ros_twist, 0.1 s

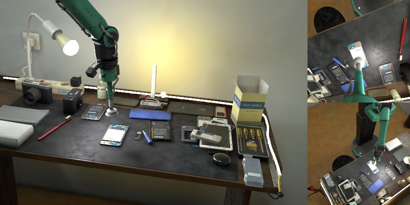R 485 -313 92, 6 -7 -100, 24 97 -5, 40. Camera -601 -605 646, 90 13 -41, 16 -99 5

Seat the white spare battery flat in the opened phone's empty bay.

finished: true
